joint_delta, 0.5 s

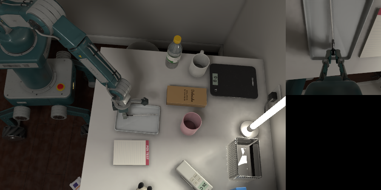R joints 35 48 89 -10 35 -31, 499 -355 35, 6 -16 -99, 6 -98 16, 9. Base. Camera 526 -779 1239, 4 39 -92, 100 -4 3

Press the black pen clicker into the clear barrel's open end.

R467506454283565532491 B500500500
